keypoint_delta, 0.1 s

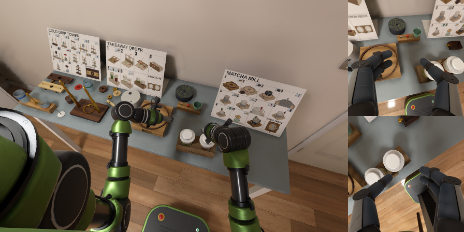R 177 685 326, 19 96 19, 68 1 -74, 57, tips 0 -38 145, 12 36 146, -12 37 147. L -43 669 471, 40 67 63, 85 0 -53, 58, tips 0 38 146, 12 -37 147, -12 -37 147. Base. Camera 910, 0 83 56, 100 0 0

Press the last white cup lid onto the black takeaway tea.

R491477448530488519525486526t500500500i500500500m500500500 L500500500496500503504500498t500500500i500500500m500501500 B500500500
